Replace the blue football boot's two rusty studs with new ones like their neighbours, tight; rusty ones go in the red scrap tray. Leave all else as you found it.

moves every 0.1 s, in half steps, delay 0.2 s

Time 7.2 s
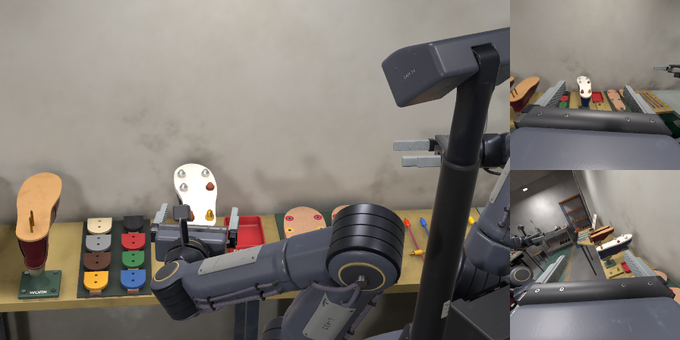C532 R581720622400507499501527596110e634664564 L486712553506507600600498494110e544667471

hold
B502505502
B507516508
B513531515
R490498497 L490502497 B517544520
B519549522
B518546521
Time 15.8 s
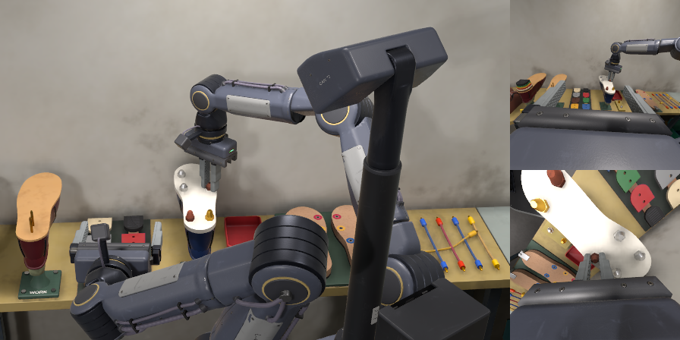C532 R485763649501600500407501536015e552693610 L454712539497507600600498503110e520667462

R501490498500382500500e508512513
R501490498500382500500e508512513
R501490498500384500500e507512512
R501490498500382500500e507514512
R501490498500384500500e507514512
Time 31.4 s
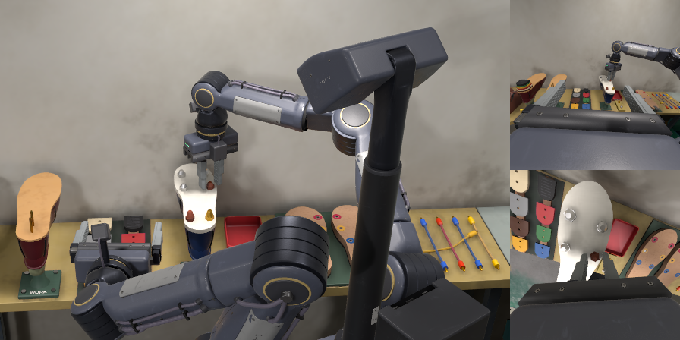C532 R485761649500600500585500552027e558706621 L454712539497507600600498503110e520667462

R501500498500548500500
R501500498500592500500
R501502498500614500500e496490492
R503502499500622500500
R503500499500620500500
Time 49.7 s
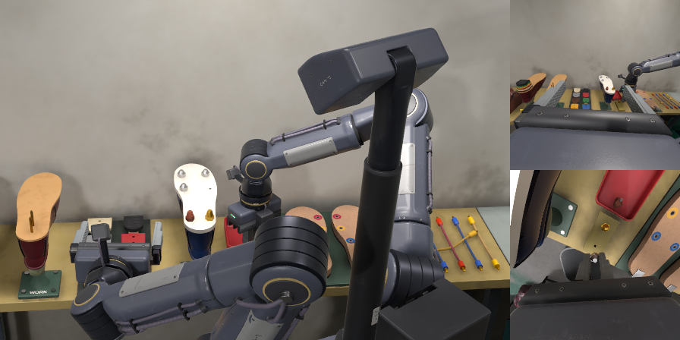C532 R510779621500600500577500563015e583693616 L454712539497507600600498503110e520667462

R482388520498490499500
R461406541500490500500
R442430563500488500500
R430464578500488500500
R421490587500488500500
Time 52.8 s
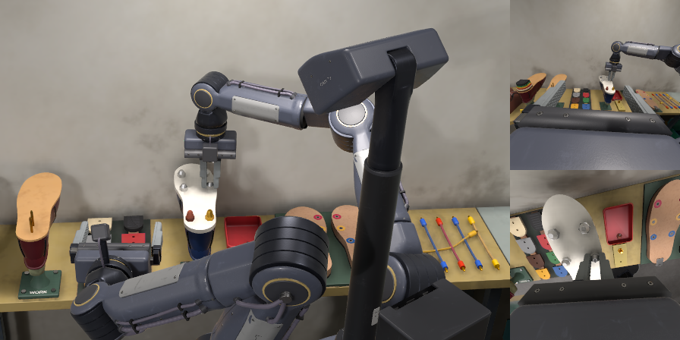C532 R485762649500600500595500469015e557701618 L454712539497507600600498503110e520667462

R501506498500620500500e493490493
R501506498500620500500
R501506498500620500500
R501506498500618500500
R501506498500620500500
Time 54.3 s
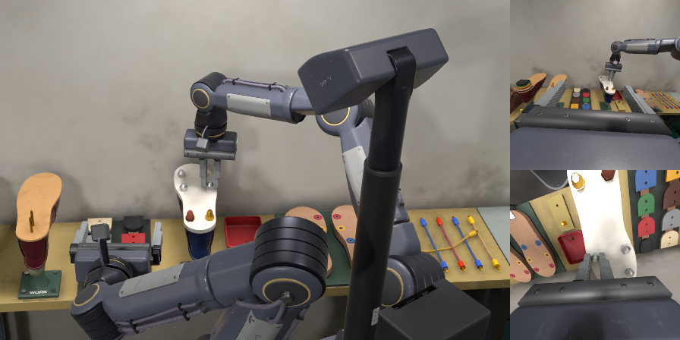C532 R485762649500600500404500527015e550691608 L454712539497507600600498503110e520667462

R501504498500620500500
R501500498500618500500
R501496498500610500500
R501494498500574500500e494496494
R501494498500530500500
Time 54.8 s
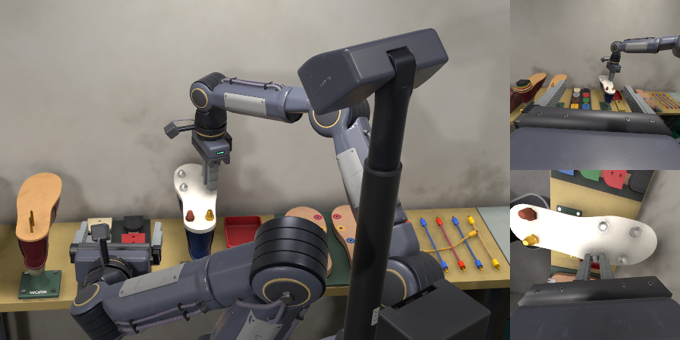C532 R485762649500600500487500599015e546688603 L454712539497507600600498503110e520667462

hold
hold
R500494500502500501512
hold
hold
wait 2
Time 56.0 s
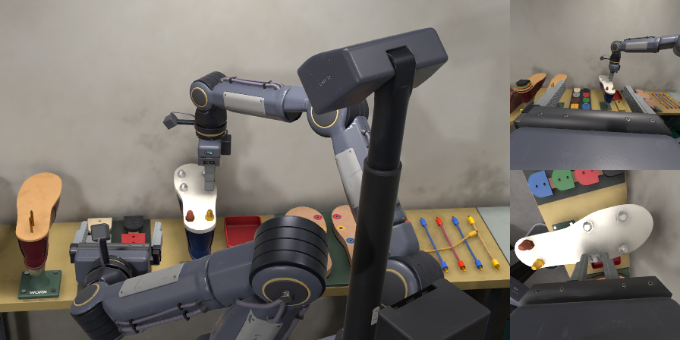C532 R485761649500600500495500600027e547688604 L454712539497507600600498503110e520667462

R503502499500382500500
R501500498500380500500
R501502498500380500500e513516520
R501500498500378500500
R503500499500380500500
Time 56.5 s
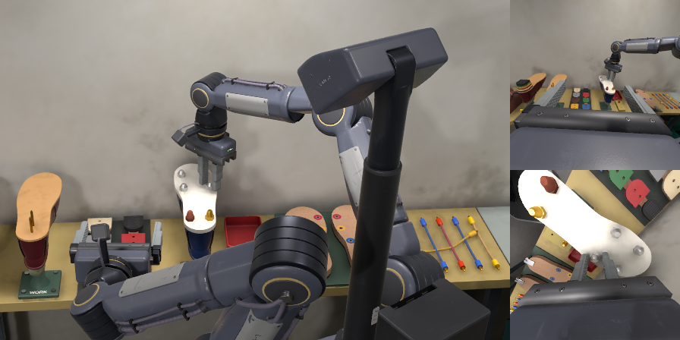C532 R485762649500600500411500546027e550691608 L454712539497507600600498503110e520667462

R501498498500382500500
R499500497500382500500
R501500498500378500500
R503498499500380500500e510516518
R503498499500382500500
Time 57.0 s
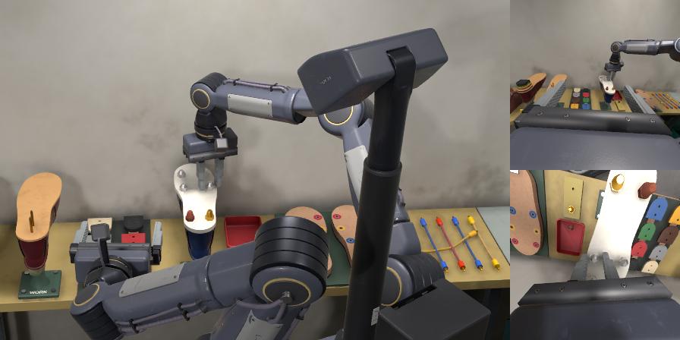C532 R485762649500600500419500441027e553694612 L454712539497507600600498503110e520667462

R501498498500382500500
R501500498500380500500
R501498498502380501500
R501498498502382501500e509518515
R501498498500378500500
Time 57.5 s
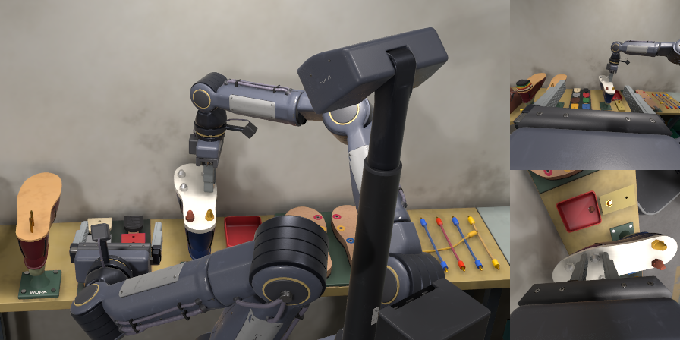C532 R485762649500600500514500401027e555697615 L454712539497507600600498503110e520667462

R501500498500380500500
R501498498500380500500
R502498497500382500500
R501498498500380500500e506518513
R501500498500378500500
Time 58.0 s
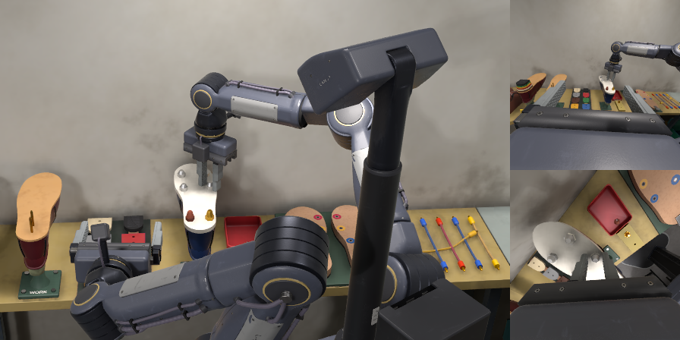C532 R485762649500600500594500466027e557701618 L454712539497507600600498503110e520667462

R501500498500388500473
R503498499502428501500
R501498498
R501498498500496500500
hold
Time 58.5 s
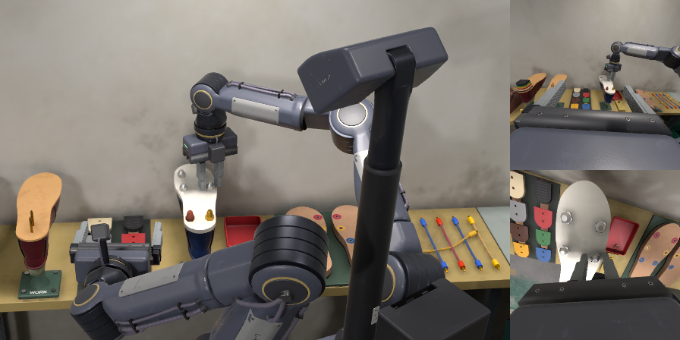C532 R485762649500600500586500550027e558704620 L454712539497507600600498503110e520667462

hold
hold
hold
hold
hold
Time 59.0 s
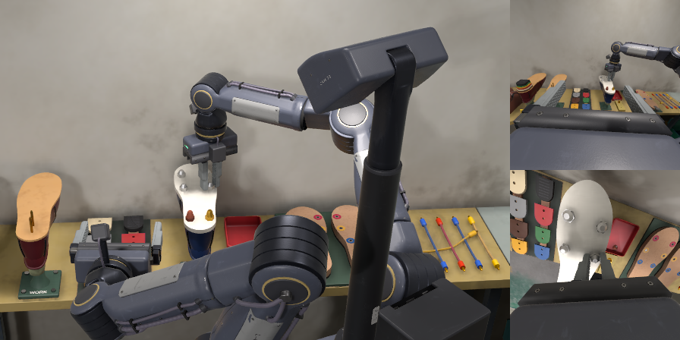C532 R485762649500600500586500550015e557704620 L454712539497507600600498503110e520667462

R501498498500508500500
R501498498500548500500
R501498498500590500500e499494494
R501498498502614501500
R501498498502616501500
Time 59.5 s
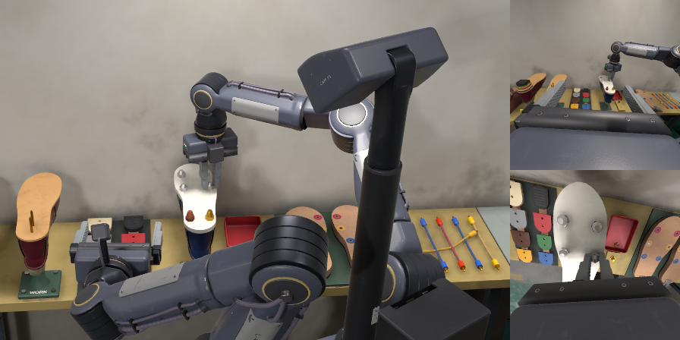C532 R485762649501600500598499519015e557703620 L454712539497507600600498503110e520667462

R501498498500616500500
R499498497500620500500
R499498497502616501500e494490491
R499498497502618501500
R499498497500616500500
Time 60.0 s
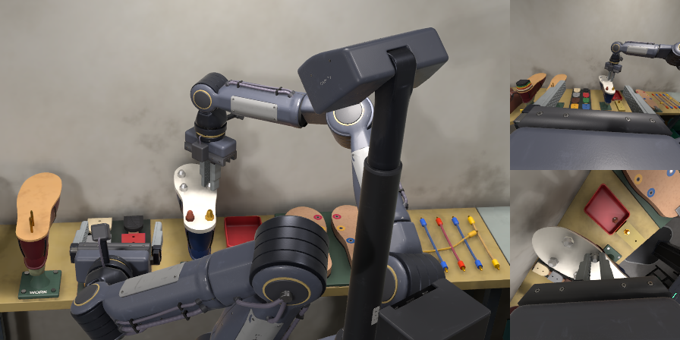C532 R485762649500600500564500423015e556699617 L454712539497507600600498503110e520667462

R501498498500620500500
R500498500500620500500
R500498500500618500500
R498498499502618501500e494490491
R498498499502616501500
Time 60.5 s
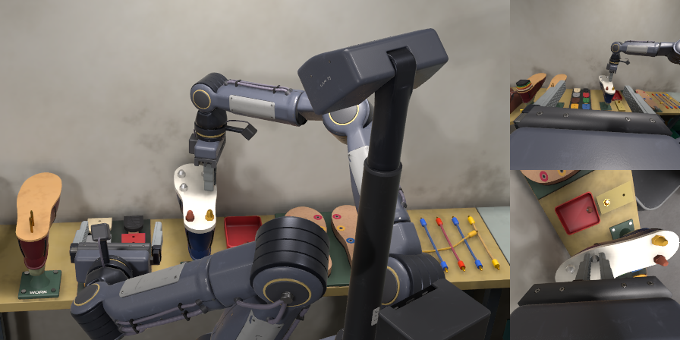C532 R485762649500600500463500407015e554695613 L454712539497507600600498503110e520667462

R500498500500620500500
R500498500500616500500
R500498500502620501500
R500498500502618501500
R500498500500618500500
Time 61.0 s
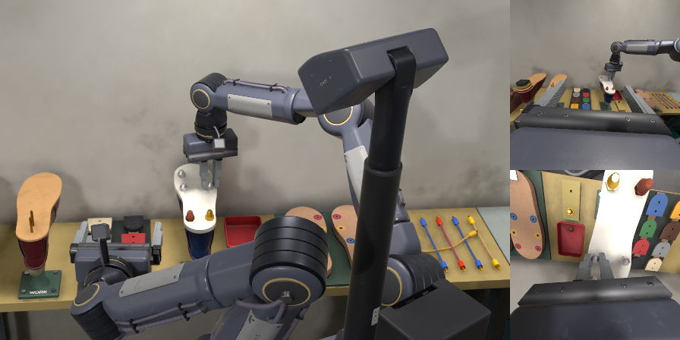C532 R485762649500600500400500497015e551692610 L454712539497507600600498503110e520667462

R500498500501618498500e490494489
R500498500503618499500
R500498500502610501500
R500496500500572500500
hold
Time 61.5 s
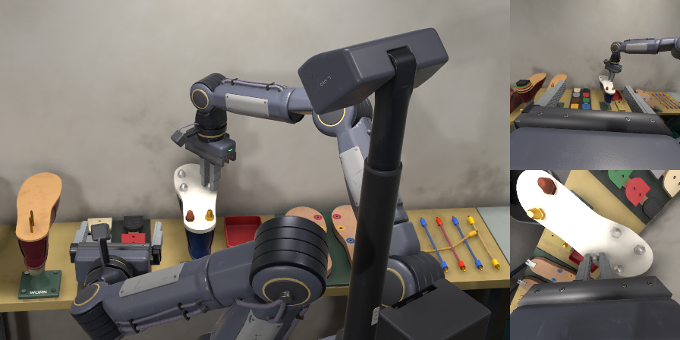C532 R485762649500600500439500580015e549690606 L454712539497507600600498503110e520667462

R501496498502504501500
hold
hold
hold
hold
hold
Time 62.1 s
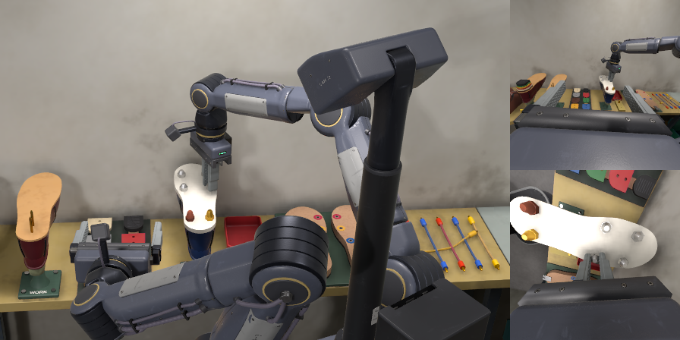C532 R485762649500600500449500586015e548689606 L454712539497507600600498503110e520667462

R500494500
hold
hold
R500494500500500500512
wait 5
R502500497500492500500
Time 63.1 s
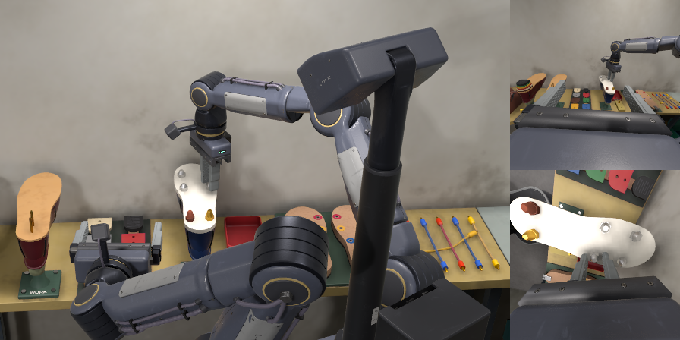C532 R485762649500600500449500586027e548689606 L454712539497507600600498503110e520667462

R502500497500454500500
R501500498500412500500
R503500499500388500500
R503500499500384500500
R503500499500386500500
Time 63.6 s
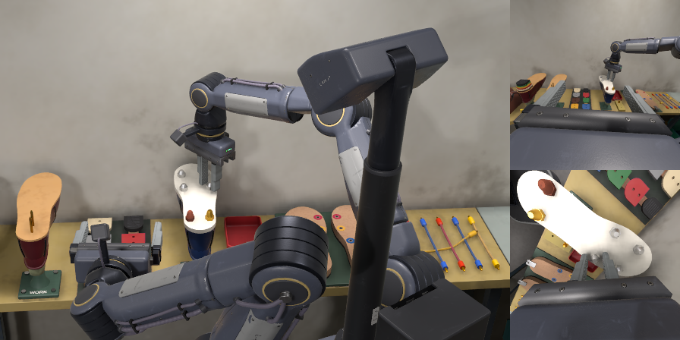C532 R484762649500600500412500548027e550690607 L454712539497507600600498503110e520667462

R501498498500386500500e512516518
R501498498500386500500
R501498498500386500500
R501498498500384500500
R501498498500384500500
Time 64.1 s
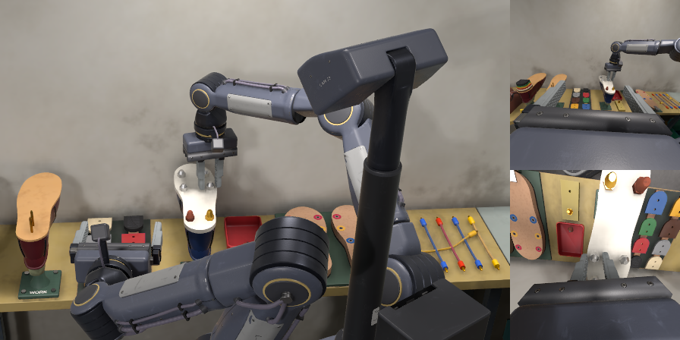C532 R485762649500600500414500449027e552694611 L454712539497507600600498503110e520667462

R503500499500386500500
R501500498500388500500e510518518
R501498498500384500500
R501498498500386500500
R501498498500384500500
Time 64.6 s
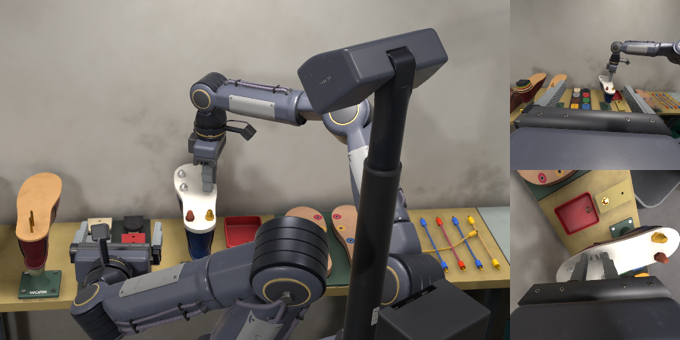C532 R485762649500600500501500400027e555697615 L454712539497507600600498503110e520667462

R501498498500384500500
R503498499500386500500
R501500498500386500500e507520514
R501500498500384500500
R501498498500392500473
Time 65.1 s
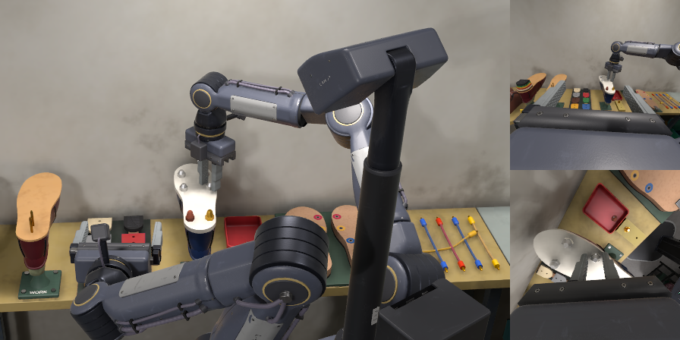C532 R485762649500600500587500451027e556701618 L454712539497507600600498503110e520667462

R501498498500430500500
hold
hold
hold
hold
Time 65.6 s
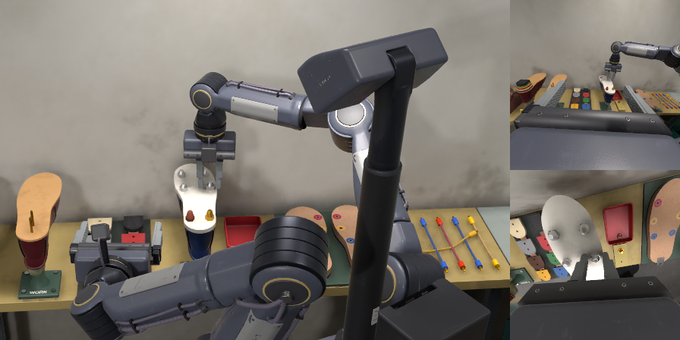C532 R485762649501600500600499501016e557703619 L454712539497507600600498503110e520667462

R499498497502508501500
R499498497501546503500
R499498497499588502500
R499498497500610500500
R499498497500616500500e496490492
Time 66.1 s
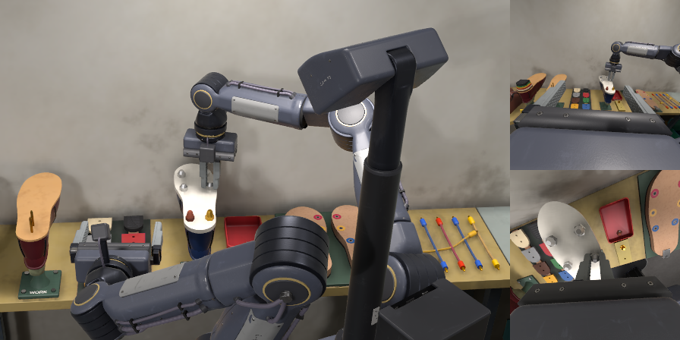C532 R485762649500600500595500470015e557701618 L454712539497507600600498503110e520667462

R499498497500616500500
R498498499502616501500
R498498499502614501500
R498498499500616500500
R498498499500616500500
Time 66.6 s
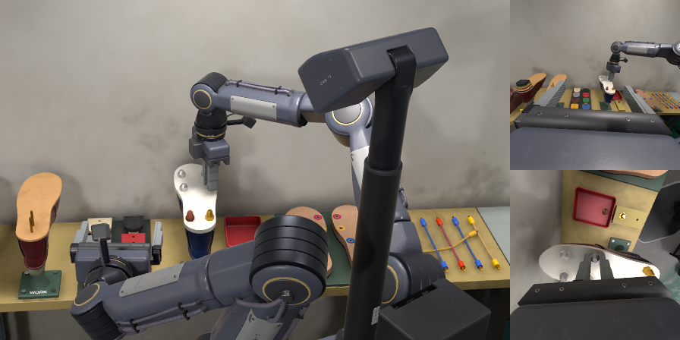C532 R485762649500600500522500402015e555697615 L454712539497507600600498503110e520667462

R498498499502618501500e495490489
R498498499502616501500
R498498499502616501500
R498498499502614501500
R498498499502616501500
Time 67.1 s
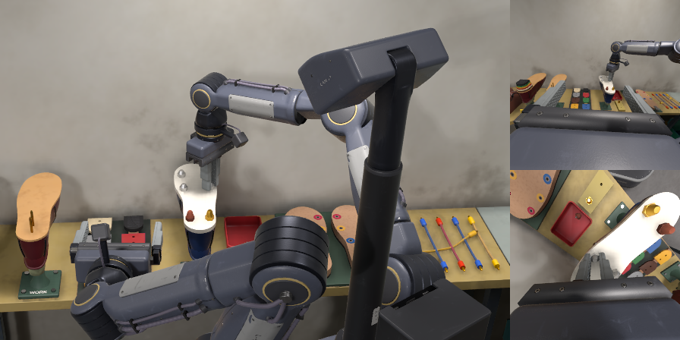C532 R485762649500600500426500433015e553694612 L454712539497507600600498503110e520667462

R498498499502616501500
R498498499500614500500e490492489
R500498500500614500500
R500498500502614501500
R500498500503614499500
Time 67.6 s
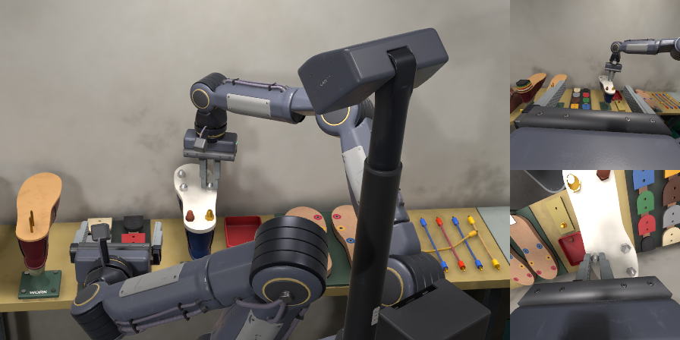C532 R485762649500600499405500531015e550691608 L454712539497507600600498503110e520667462

R500496500500606500500
R500496500500568500500
R500496500502528501500
hold
hold
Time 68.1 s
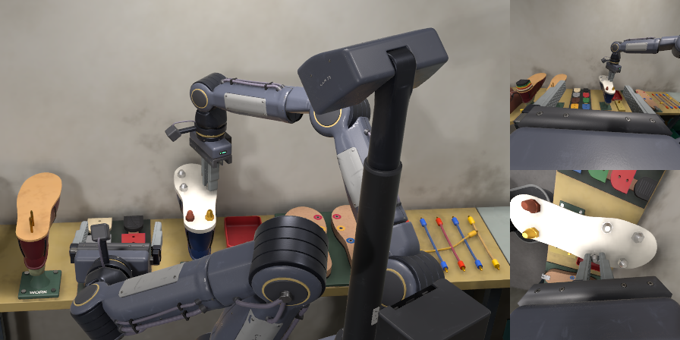C532 R485762649500600500450500586015e548689605 L454712539497507600600498503110e520667462

R500496500500498500512
hold
hold
R501498498
R502500497500492500500
R502500497500454500500e510506511
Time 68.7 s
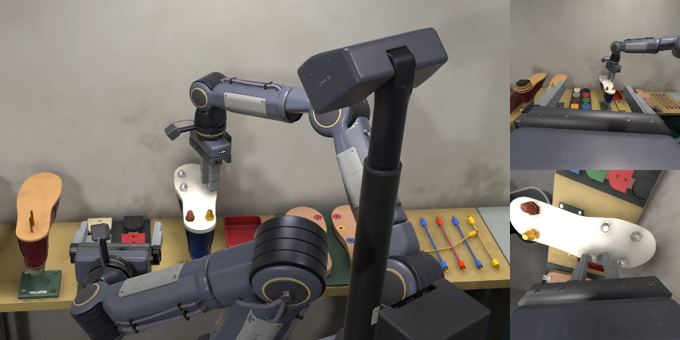C532 R484762649500600500449500586027e548689605 L454712539497507600600498503110e520667462

R503500499502412501500
R503500499500390500500
R501498498500386500500
R501500498500384500500
R501500498500384500500
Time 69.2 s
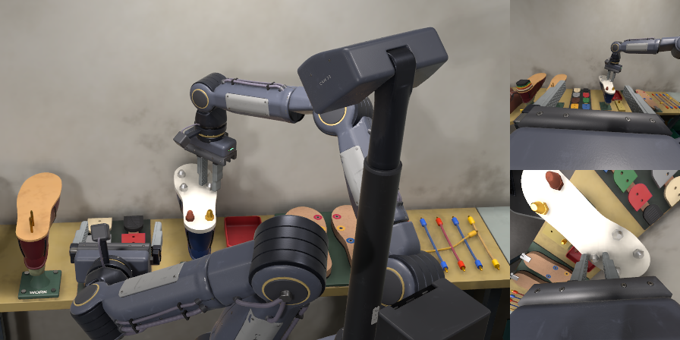C532 R485762649500600500408500540027e550691608 L454712539497507600600498503110e520667462

R501500498500384500500e512516518
R501498498500384500500
R503498499500384500500
R501498498500386500500
R501498498500386500500
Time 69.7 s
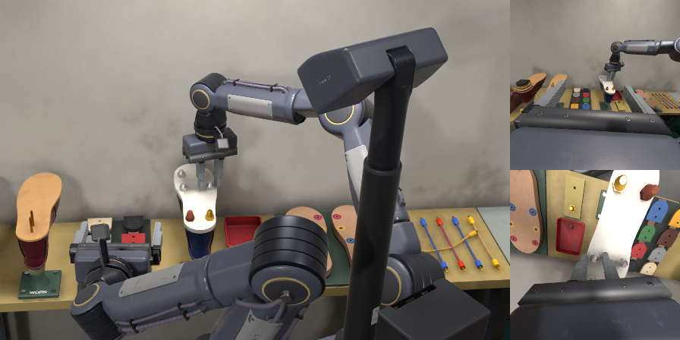C532 R485762649500600500420500440027e553694612 L454712539497507600600498503110e520667462

R501498498500386500500
R503498499500386500500e509518515
R501498498500386500500
R501498498500384500500
R501498498500386500500
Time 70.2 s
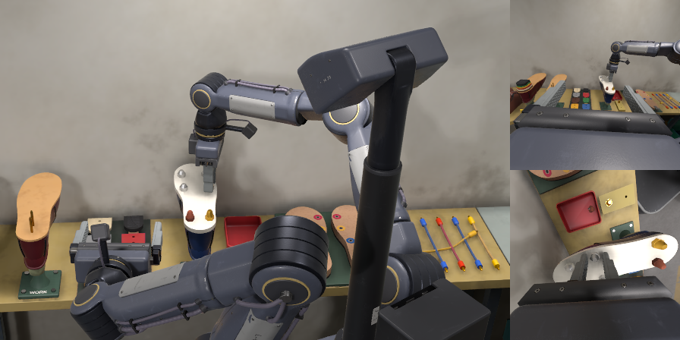C532 R485762649500600500523500403027e555698616 L454712539497507600600498503110e520667462

R501500498500384500500
R501500498500384500500e507518514
R501498498500386500500
R503498499500394500473
R501500498500432500500
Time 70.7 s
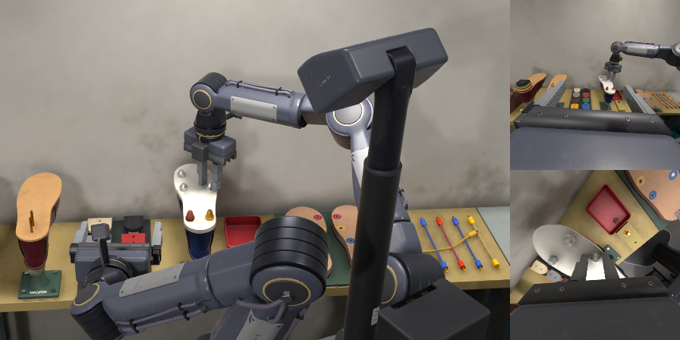C532 R485762649500600500596500471027e557702619 L454712539497507600600498503110e520667462

hold
R501498498
hold
hold
R499498497501508503500
